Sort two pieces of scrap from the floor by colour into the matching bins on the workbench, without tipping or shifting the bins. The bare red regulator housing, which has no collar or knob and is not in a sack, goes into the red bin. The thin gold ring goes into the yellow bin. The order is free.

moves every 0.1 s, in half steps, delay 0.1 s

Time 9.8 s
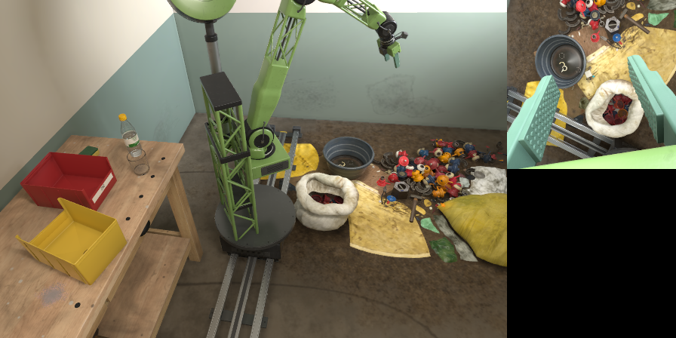C543 R660732676536591520542504409066e547614635

R523618524492494507500
R524616526495496503500
R527616528497498502500
R526614527498500501500
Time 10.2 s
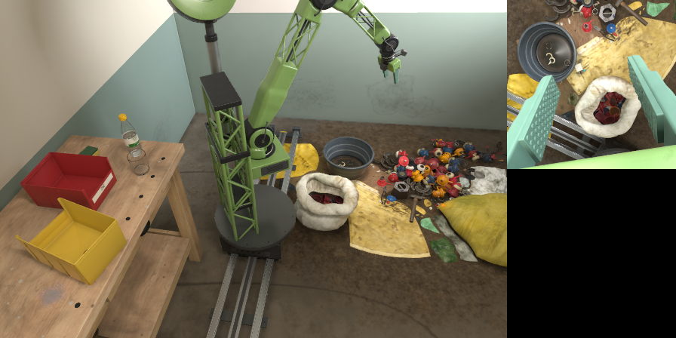C543 R665758682531594516545500411066e566624644

R526616527
R524616528
R525616529500502500500
R525614529
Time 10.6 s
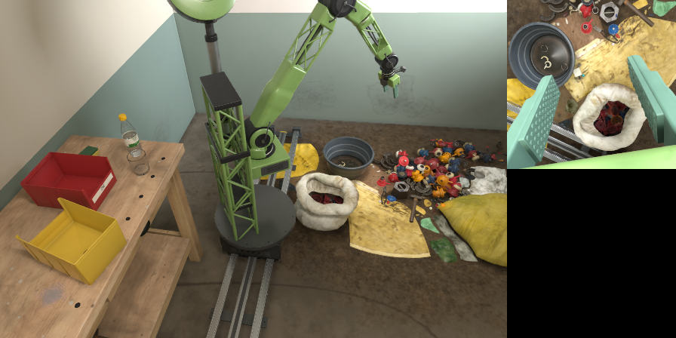C543 R671785688530594515545500411066e584638653

R526616527500502500500
R526616527
R524616528502502499500
R524614528501504497500
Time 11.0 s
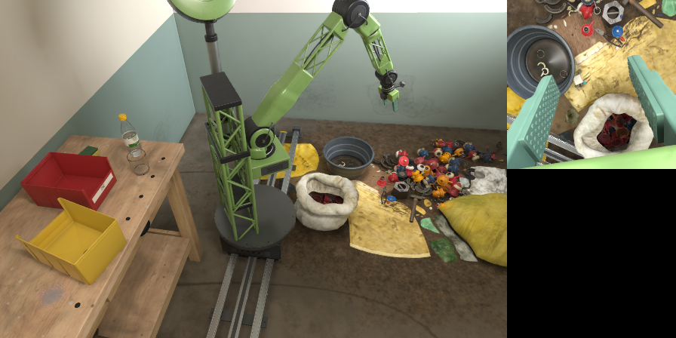C543 R677811694530594515544500410066e601656662

R527614528499504498500
R525616529500502500500
R526616527500502500500
R526614527500502500500
